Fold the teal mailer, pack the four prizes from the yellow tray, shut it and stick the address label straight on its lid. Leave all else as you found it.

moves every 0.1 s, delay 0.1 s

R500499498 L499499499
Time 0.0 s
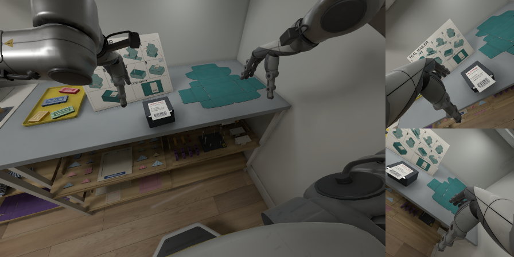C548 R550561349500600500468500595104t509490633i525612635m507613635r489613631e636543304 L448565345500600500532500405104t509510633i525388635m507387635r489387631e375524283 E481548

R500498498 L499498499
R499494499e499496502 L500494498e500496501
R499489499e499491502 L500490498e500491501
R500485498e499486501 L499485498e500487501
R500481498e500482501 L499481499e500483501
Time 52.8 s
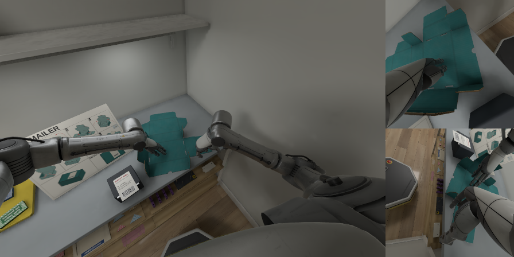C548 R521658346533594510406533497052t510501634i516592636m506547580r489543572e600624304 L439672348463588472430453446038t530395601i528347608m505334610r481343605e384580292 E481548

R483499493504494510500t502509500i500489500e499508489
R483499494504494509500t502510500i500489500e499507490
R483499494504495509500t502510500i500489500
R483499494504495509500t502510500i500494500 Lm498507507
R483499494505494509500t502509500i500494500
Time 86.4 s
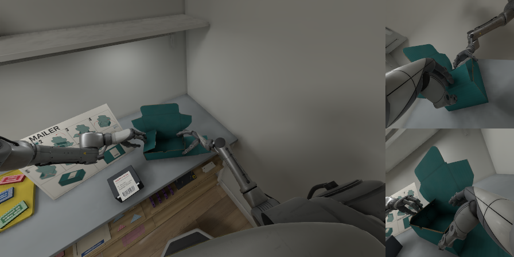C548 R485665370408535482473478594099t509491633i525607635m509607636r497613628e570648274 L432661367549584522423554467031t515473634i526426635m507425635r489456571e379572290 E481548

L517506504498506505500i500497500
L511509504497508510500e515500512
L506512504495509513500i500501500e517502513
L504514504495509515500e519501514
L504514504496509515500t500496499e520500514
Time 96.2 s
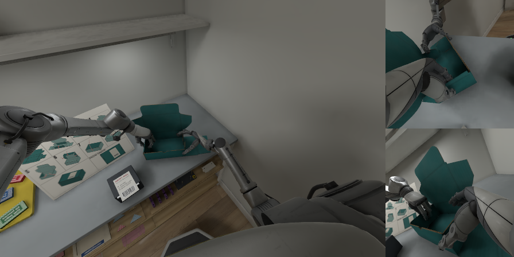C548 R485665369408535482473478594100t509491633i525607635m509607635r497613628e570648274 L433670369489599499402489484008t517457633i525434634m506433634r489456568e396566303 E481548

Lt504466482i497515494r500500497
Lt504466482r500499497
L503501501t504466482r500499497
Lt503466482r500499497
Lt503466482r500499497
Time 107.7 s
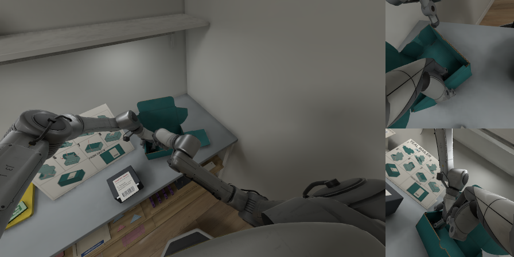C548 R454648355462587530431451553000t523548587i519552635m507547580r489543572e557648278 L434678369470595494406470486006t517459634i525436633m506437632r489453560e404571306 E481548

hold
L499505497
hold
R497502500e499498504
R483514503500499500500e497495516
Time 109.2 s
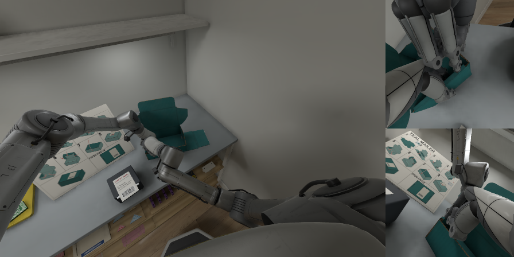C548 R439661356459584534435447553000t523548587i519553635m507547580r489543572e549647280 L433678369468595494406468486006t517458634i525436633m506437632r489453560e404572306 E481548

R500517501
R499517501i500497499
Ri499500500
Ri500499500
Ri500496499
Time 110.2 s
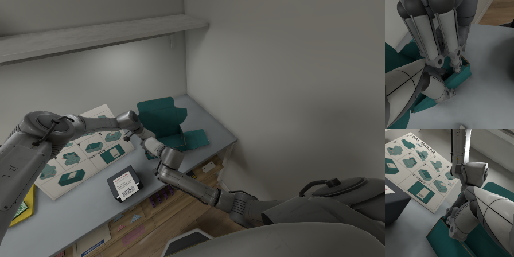C548 R439662357457583535435445553000t523548587i518555635m507547580r489543572e548647280 L433678370469595494406468486006t517459634i525436633m506437633r489453560e404573307 E481548

hold
Ri501492497
Ri501492497
R500523501
L499503497500499500500t502489497i499504499
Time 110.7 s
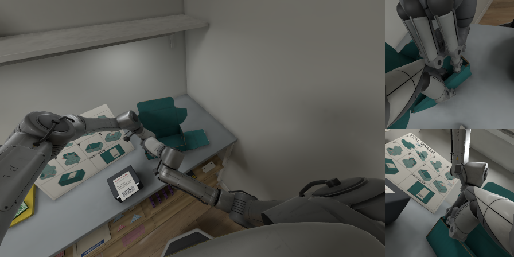C548 R438662357457583535435445552000t523548587i518553635m507547580r489543572e548647280 L433678370469595494406468486006t517459634i525436633m506437633r489453560e404573307 E481548

R500521501i501492497 L500498497500495499500t500497499i500501500m500501500
R500519501 L500493496500492499500t500501500i500499500m500499500
R500518501 L500489497500491499500
R501516501 L499487498501491499500i500499500m500499500
L500489499501494499500t500500499i500499500m500499500
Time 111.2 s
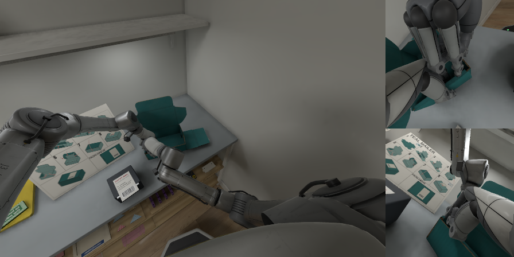C548 R439662356457584535435445553000t523548587i518553635m507547580r489543572e549647280 L433675368471595491408470476010t517461634i524435633m506435633r489453560e401567306 E481548

Ri501491497 L500493499501496499500t500503500i500497500m500497500
L500496500t498511500i501491501m500491500r500501504
L499496500t498514500i501489501m500490501r500503507
Ri501492497 L499496500500500499500t498510500i501491501r500503507
L499495500500500497500i500496501m501498501r500501506
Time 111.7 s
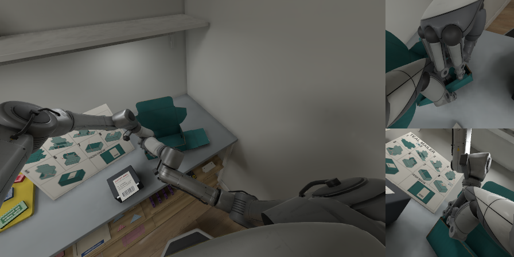C548 R439662356458584535435445553000t523548587i518553635m507547580r490543572e549647280 L433672368472596491409471470031t515472634i525425634m506426634r489456565e398564306 E481548

L499490500501500494500i500500501r500500504
Ri502490496 L498482500503500491500m500500501r500500503
L497475500504500489500i500502500
L497471499504500487500
L497468499504500486500
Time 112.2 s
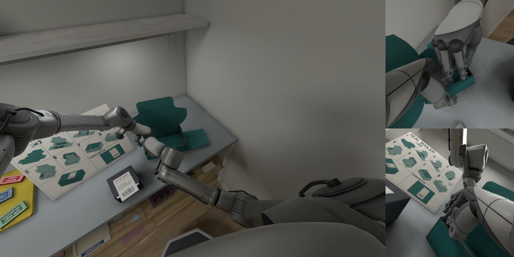C548 R439662357458584535435445553000t523548587i519552635m507547580r490543572e549647280 L433664368484599494406483470034t514475634i525423636m507425635r489456571e391562301 E481548

L497469499504500488500
L498481500502500493500
L499494500500500497500
hold
hold
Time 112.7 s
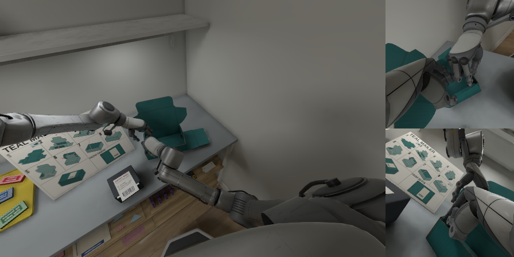C548 R439662357458584535435445553000t523548587i519552635m507547580r490543572e549647280 L433652368500600500405500469034t514475634i525424635m506425635r489456571e381560295 E481548

Ri501492496
hold
L500501500
Ri501493497 L500501500
hold
Ri501494497 L499501500
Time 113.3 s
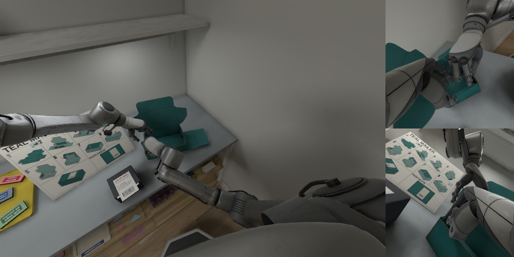C548 R439662357458584535435445553000t523548587i518552635m507547580r490543572e549647280 L433653368500600499405500469034t514475634i525424635m506425635r489456571e381560294 E481548

hold
Ri501495498
R501511500 L500500500
R502501499498499498500i500496498
R505491498
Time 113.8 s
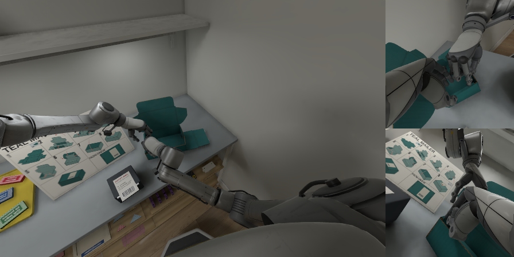C548 R439662356458584534435446553000t523548587i519552634m507547580r490543572e549647280 L433653367500600499405500469034t514475634i525424635m506425635r489456571e381560294 E481548

R510481496500499499500e515495514
R519471494500499499500i499502501e524493519
R529468493i499503501e531492519
R537472497498498497500i500502501e537489524
R542478504496496494500i500502501
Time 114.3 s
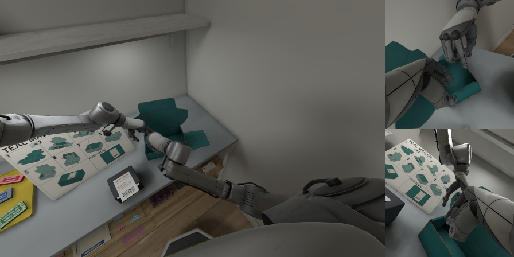C548 R449650353459585532433448553000t522548587i519550634m507547580r490543572e560645286 L433653367500600499405500469034t514475634i525424635m506425635r489456571e381560293 E481548

R544484510494493492500 L508499503500496500500
R546488514492492489500 L518498508500491500500
R548490516492491488500 L525501509500491500500
R548491516492491488500 L526506508500494500500t500501500
R536492512493494490500 L522516506500497500500t500497500i500504500m500504500
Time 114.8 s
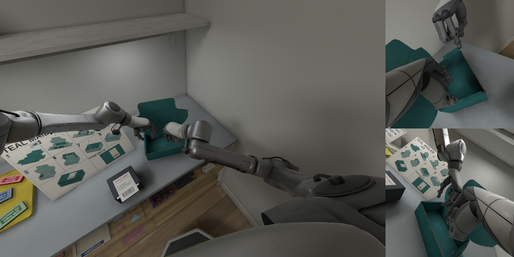C548 R473643359472594518419467548000t523548587i519551634m507547580r490543572e584630305 L441653370501600499409500459034t514475634i525424635m506425635r489456571e384559295 E481548

R516495505496497495500 L515526503t501494500i500505500m500505500
L508535500t501491500i500505500m500505500
L503539499t501497500i500505500m500505500
L501536498t500497500i500505500m500504500
L501531498t500501500i500501500m500501500
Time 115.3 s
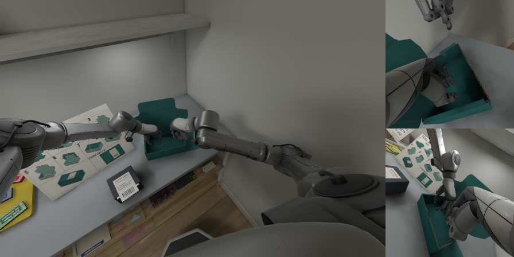C548 R480642361477597512415474546000t523548587i519551634m507547580r490543572e593620313 L447670371501600498409500458020t516468634i525431635m506431635r489456571e392571298 E481548

L501523499t501491498i499504499m500504498r500500499
L501516499t500500501i500501500m500501500r500500501
L499512499t499500500
L500511498t500492498i500505499m500504499r500500499
L499513498t500490497i500505498m500506498r500500497
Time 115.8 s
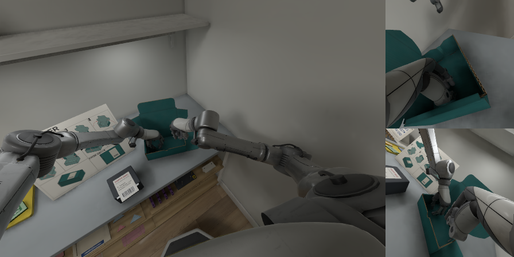C548 R480642361477597512415474546000t523548587i519551634m507547580r490543572e593620314 L447679372501600499409500458013t516464633i525435635m506434635r489457572e395582298 E481548

Lt500490497m500505498
L499513497500500500500t500492498i499504499r500500497
L498512497t499497499i499502500m500499500r500500497
Lt499500501r500500497
Lt499500501m500498501r500499497
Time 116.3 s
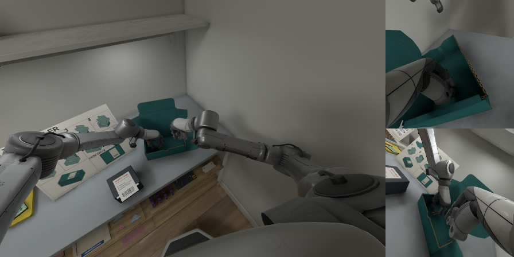C548 R479642362477597512415474546000t523548587i519551634m507547580r490543572e592620315 L447679373502600499409501458003t518457631i525438633m506439633r489456566e396583299 E481548

Lt499501501i500500501r500499497
R499500501 Lt499503501i500499501m500498501r500499497
Lt499504501r500499498
Lt499505501i500498501m500497501r500499500
R499500500 Lt498506502r500500502
Lr500501503
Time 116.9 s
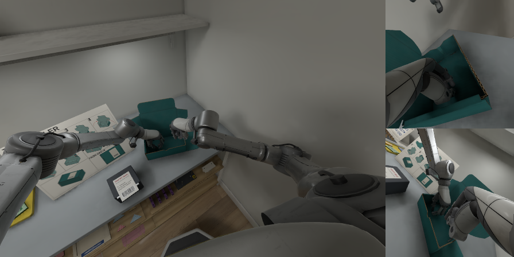C548 R479642362477597512415474546000t523548587i519551634m507547580r490543572e592620315 L447679373502600499409501458003t518457631i525438633m506438633r489455563e396583299 E481548

Lt499504501m500498501
R498500500 L495512496 B500500499
R496500500 L494512496r500500499 B500500498
R494500500500499500500 L492512495500499502500t499503501i500499501m500499501 B500501496
R493500500500498500500 L490512495500498502500t499500501i500500501m500500501r500499498 B499501494
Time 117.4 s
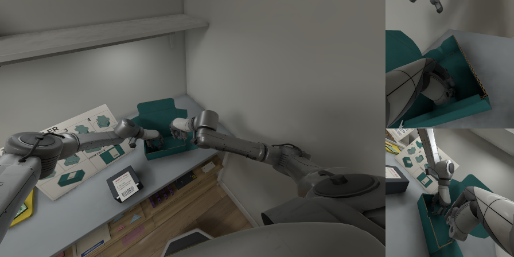C548 R479642362477597512415474546000t523548587i519551634m507547580r490543572e591620315 L446679373502600499409502458004t517457631i525438633m506437633r489456565e395583298 E481548

R492500500 L488512495t499499501i500501501r500499498 B499501492
R490500499500498500500 L486512494499498501500t499499500m500501500r500499497 B499502490
R489500499500498500500 L485512493499497501500t499501500i500500501m501500500 B499502489
R487500499500497500500 L483512492500497501500t499503501i500499501m500499501r500499499 B499502488
R486499499500497500500 L482512492500497502500t499504502i500498501m500498501r500500501 B499502486
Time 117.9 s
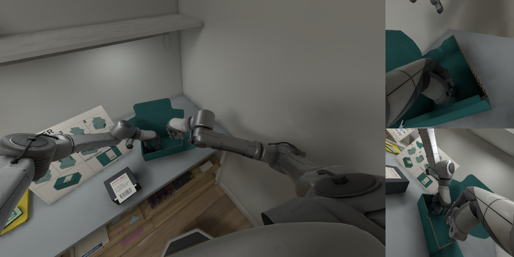C548 R475642362477597512413474543000t523548587i519551634m507547580r490543572e588620317 L442679372502600500411501454003t518457632i525438634m506438634r489454562e392582296 E481548

R485499499500497500500 L480512491499497502500t499505502i500497501m500497501r500501502 B498502484
R484500498500497500500 L479512491499497502500t499506502r500501503 B498502483
R483500497500496500500 L479512490499497501500t498507502r500501504 B498503482
R482500498500496500500 L479512489499496501500r500501504 B499503481
R481500497500496500500 L477512488500496501500t498508502m500497501r500501503 B498503480
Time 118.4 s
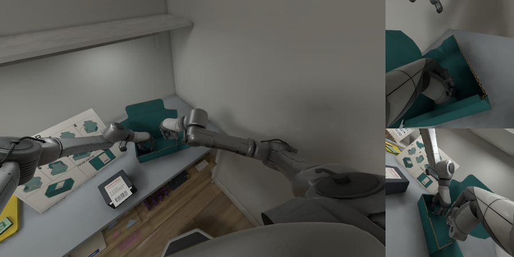C548 R466642361476597510411474536000t523548587i519551634m507547580r490543572e581619320 L433679368502600500414501449003t518456632i525437634m507437634r489455565e384581292 E481548

R480499497500496500500 L476512488500496501500r500501502 B498503479
R480500496500496500500 L476512487499495501500i500497502r500500502 B498504478
R479499496500495500500 L475512486499495502500t498507502 B498504477
R478500495500495500500 L474512485499495502500t499505502i500498501m500499501r500499500 B498504476
R478500495500495500500 L474512485499495501500i500498501r500500498 B498504476
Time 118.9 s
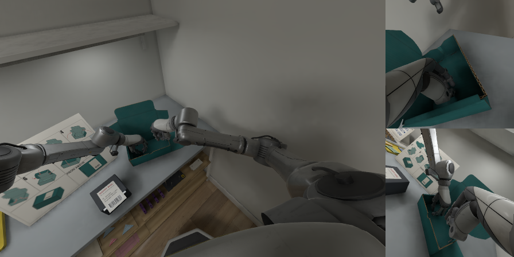C548 R457642359476597508408474530000t523548587i519551634m507547580r490543572e574618324 L423679364502600500418502442005t517457632i525437634m506436634r489456569e377579286 E481548

R478500494500495500500 L474512484499495501500r500500498 B498504476
R478499494500495500500 L474512484499495502500 B498503475
R479500493500495500500 L475512483499495502500t499506502 B498503475
R479500494500495500500 L476512483499495501500i500498501m500499501 B497504475
R479500493500495500500 L476512483499495501500t499506502r500500501 B497504475
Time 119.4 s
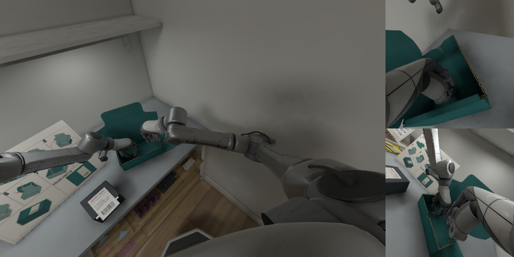C548 R445642356475597506406475521000t523548587i519551634m507547580r490543572e565617328 L412679358501600500424501435005t517458632i525437634m506435634r489456567e370578278 E481548

R479500492500496500500 L476512482499495501500t499507502 B498504476
R480500492500496500500 L477512482499495501500 B498504477
R480500493500495500500 L478512482499495501500r500500501 B498504477
R480499492500495500500 L478512482499495501500 B498503477
R482500492500496500500 L479512482499496501500r500500502 B498503478
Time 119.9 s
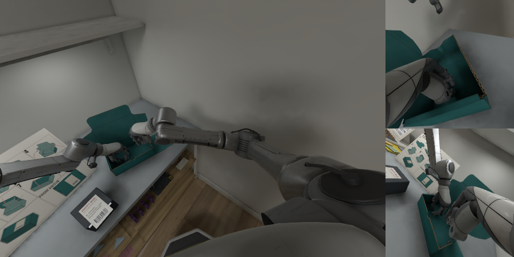C548 R433642351475597503404475512000t523548587i519551634m507547580r490543572e554614330 L400679350502600501431501428005t517457632i525437634m506435634r489456568e362576269 E481548

R483500492500496501500 L480512482499496501500i500497501 B498503479
R483500492500496501500 L481512482499496501500 B498503479
R484500492500496500500 L482512483499496501500 B498503480
R486500492500496500500 L484512484499496501500i500498501 B498503482
R487500493500497500500 L486512485499496501500t499506502r500500499 B499503483
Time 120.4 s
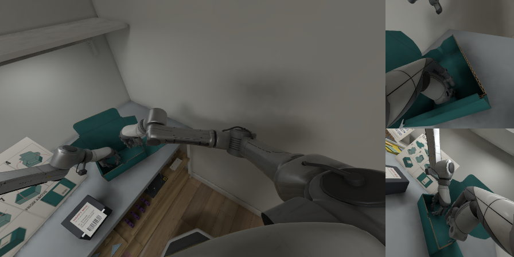C548 R425642348474597502403474505000t523548587i519551634m507547580r490543572e547613331 L392679344501600501436501423005t517457632i525436634m506435634r489456570e358575261 E481548

R488500494500497500500 L487512485498497501500r500500498 B499502485
R489499494500497500500 L488512486498497500500 B499502486
R491500495500498500500 L489512487499497500500 B499502488
R491500495500498500500 L490512488499497501500 B499502489
R492500495500498500500 L491512489 B499501491
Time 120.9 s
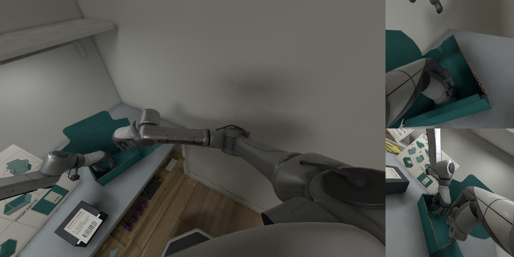C548 R419642344475597500403475500000t523548587i519551634m507547580r490543572e541612332 L385679338502600501441501420005t517457632i525436634m506435634r489456568e354574254 E481548

R494500497 L492512490499498501500 B499501492
R496500498500499500500 L494512492 B499501494
R497500498 L496512493 B499501496
L497512494 B500501497
R499500500
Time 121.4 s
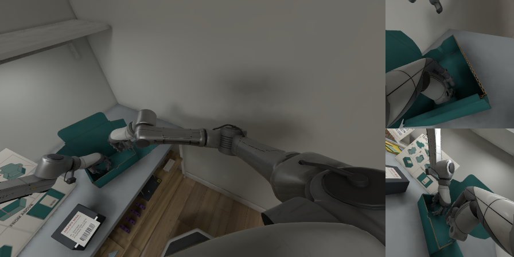C548 R416642342475597500403475497000t523548587i519551634m507547580r490543572e539611332 L383679336501600501442501418005t517457632i525436634m506435634r489456568e353574252 E481548

hold
hold
hold
L500500500500500500500 E504500
E522502
Lt499505501 E553505
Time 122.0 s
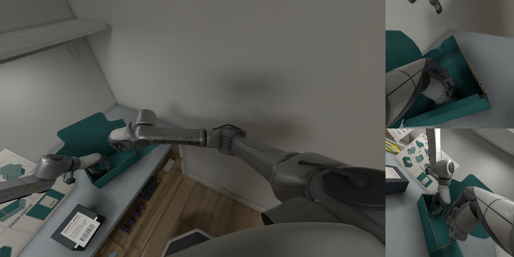C548 R416642343475597500403475498000t523548587i519551634m507547580r490543572e539611332 L383679336502600500442501418007t517459633i525436634m506435634r489456568e354574252 E481548

E587508
E614510
E627511
E622510
E602509
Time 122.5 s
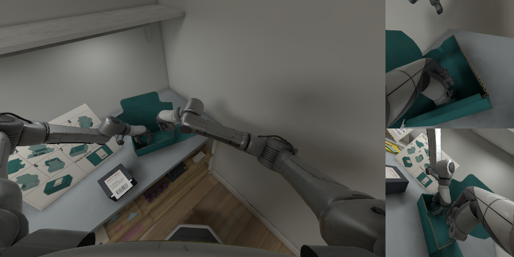C551 R473641368477597510412475539000t523548587i519551634m507547580r490543572e579610305 L440678376502600500413501451010t517461633i525435635m506435635r489456568e377573312 E507550

E568506
hold
hold
hold
hold
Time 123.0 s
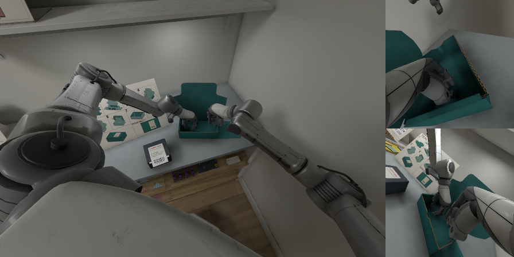C552 R524641368482597518432475569000t523548587i519551634m507547580r490543572e601610272 L497677388501600499401501486010t517461633i525435635m506435635r489456568e415572351 E528552

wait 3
Rt500503502i499509503m500500502
Rt502520510i497544504m499504522r500499510
Rt505539516i501578491m497541553r497515542
Rt507547513i505589471m497599540r494565556
Rt506537503i509564466m497607508r491610523
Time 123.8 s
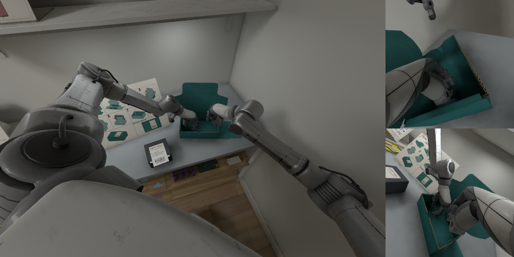C552 R525641368482597518432475569000t524567599i517590639m505553608r489542587e601610271 L498677388501600499401501486010t517461633i525435635m506435635r489456568e416572352 E528552

Ri510531476m501571480r494597489
Rt502509495m502524484
Ri503503497m502510491
Rt501502498m501506494
R516501496497498496500t500501499m500504495
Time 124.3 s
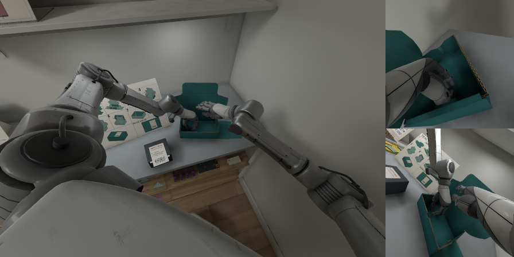C552 R525641368482597518432475569039t530604602i529655605m505663613r480656606e601610271 L498677388501600499401501486010t517461633i525435635m506435635r489456568e416572352 E528552

R537504492493496492500m500502498 L500502498
R551506490490495489500 L500503498
R553506490489495488500 L500504498t499502501
R552505491489495488500
R550505491489495488500
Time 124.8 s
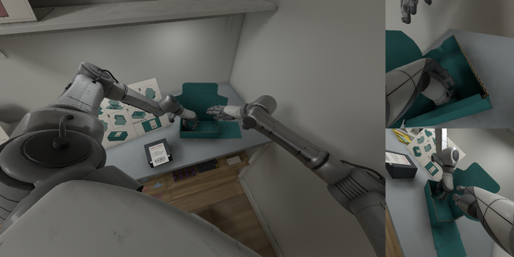C552 R544644365496600505425493566040t530605601i529655605m505666610r480656606e612599272 L497677388501600499401501486010t517461633i525435635m506435635r489456568e416572352 E528552

R548505493489495488500 Lr500500499
R544503496489495487500
R534501500489496486500 Lt499503501
R523500505489498486500 Lr500500501
R514499509489500485500 Lt499504501
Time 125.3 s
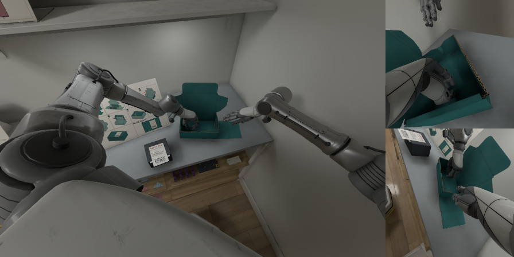C552 R569646362521596485422526557040t530605601i529655605m505666610r480656606e614584279 L497677389501600499401501486010t517461633i525435635m506435635r489456567e416572352 E528552

R510499511489500484500 Lr500500502
R507505511491500486500
R505514509493500489500
R505527505496500493500
R504537501498500497500 Lt499503501
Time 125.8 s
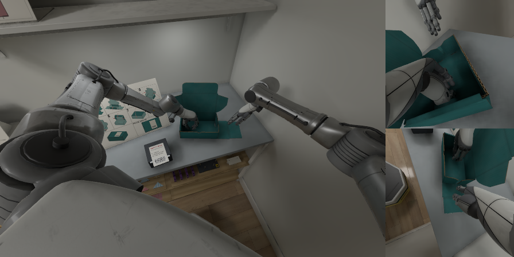C552 R575649366541586469431551551040t530605601i529655605m505666610r480656606e602579289 L498677388501600499401501486010t517461633i525435635m506435635r489456569e416572352 E528552

R503540499500499499500
R502537499
R502528498
R503519495
R503510496m500501499
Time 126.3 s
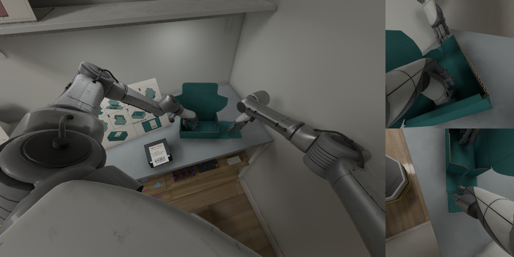C552 R577667366544584467432554549040t530605601i529655605m505666610r480656606e593588291 L498677388501600499401501486010t517461633i525435635m506435635r489456569e416572352 E528552

R502507496
Rm499498502
Rm499497503
hold
hold
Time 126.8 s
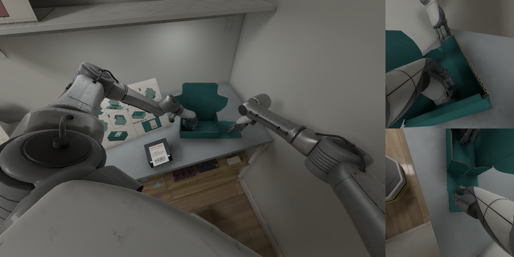C552 R577669366542586470431551551041t530605601i529655605m505668608r480656606e595590289 L498677389501600499401501486010t517461633i525435635m506435635r489456569e416572352 E528552

Rm498497503
R496503492497502497500m498497504 L497504497500502500500
R491503485497504497500m498496504e502501498 L493504495500504500500
R484504476497506497500m501496504e509504493 L488504492500506500500
R478504468497507497500m503496505e511508490 L483504490500508500500
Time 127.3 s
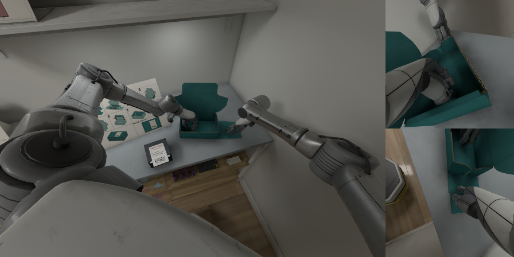C552 R575669363541586469433551554041t530605601i529655605m499668607r480656606e598590287 L496677388502600499401502490010t517460633i525434635m506434635r489456569e415573352 E528552

R472503461496509498500m504496505e511511487 L480504488500509500500
R468503458496510498500m505496506 L479504487499511501500
R468503459496510498500m506495507 L479504488499511501500
R470503462496509499500m507495507 L481504489500510501500
R475503469496507499500m508494508 L484504490500509501500
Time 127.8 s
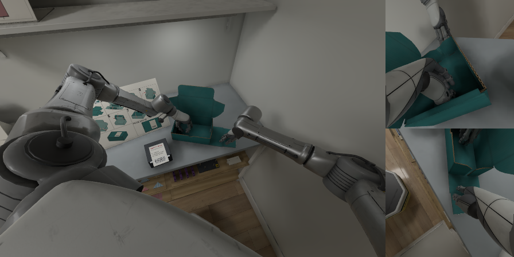C552 R559669344535586462444551565041t530605601i529655605m498668607r480656606e607596278 L487677383502600499400502507010t517460633i525434635m506434635r489456569e409572349 E528552

R481503476496505499500m509495506 L487504492500507500500
R488503484495503499500m510495505 L491504495
R494504491m511495505 L496504497499501501500
Rm511493507
Rm512492508 L499504498500501501500t499505501
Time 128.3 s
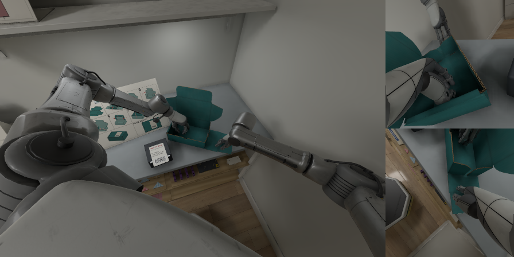C552 R552669337531586459450551570041t530605601i529655605m501667608r480656606e607600275 L483677381502600499401502515010t517460633i525434635m506435635r489456569e407572348 E528552

R500503496m513492508
R510494498496494499500m513492508 L498505498t499504501
R526480503496489498500m510492508 L498507498t499503501
R539475507497486499500m506495505 L498509498t499502501i500501500m500501500r500500499
R545479507499484500500m493503497 L498511497t499501501r500500498
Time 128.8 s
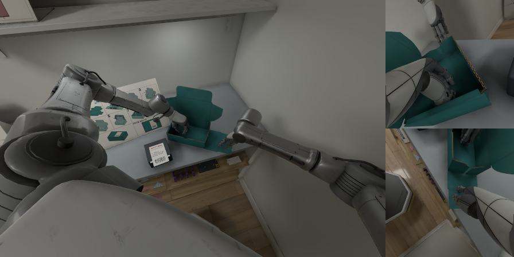C552 R562663338537585462442553562037t530605601i529655605m515659616r480656606e613594275 L483677381502600499401502516010t517460633i525434635m506435635r489456569e407572348 E528552

R547488505500483501500i500497503m496505495 L498512497
R548494505500483502500i500500499m491506495 Lt499502501r500500498
R541502506500484500500i500501499 Lm500499500
R530510507499486498500 Lt499503501
R515517506498490496500 Lt499504501r500500501
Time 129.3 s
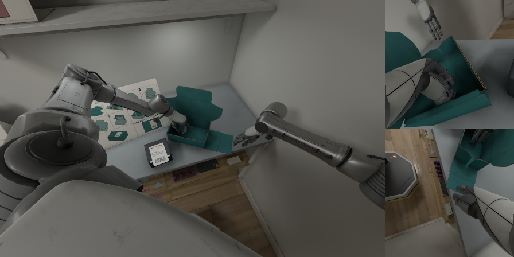C552 R584662342546585474426552542040t530605601i529656604m505666610r480656606e620588272 L483677382501600499401501516010t517461633i525434635m506435635r489456566e407572349 E528552

R502521506497495495500i500501499 Lt499503501
R494517504498498496500i500501498
R491507503 Lt499501500i500501500m500501500
R491501502m500499500e494499506 Lt499500500r500500499
R490502502i500501498m500499500e493499507 Lt499499500i500502500r500499498
